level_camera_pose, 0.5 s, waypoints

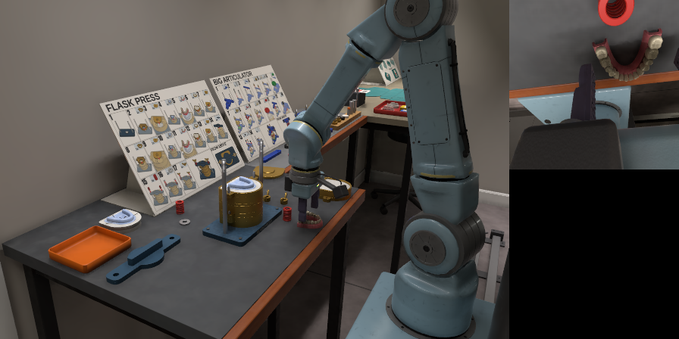R 113 449 895, 0 100 0, 46 0 89, 70. Camera 483, 0 35 94, 100 0 0
R528612474500600500546500589070

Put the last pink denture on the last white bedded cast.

R528616474500600500545500589070
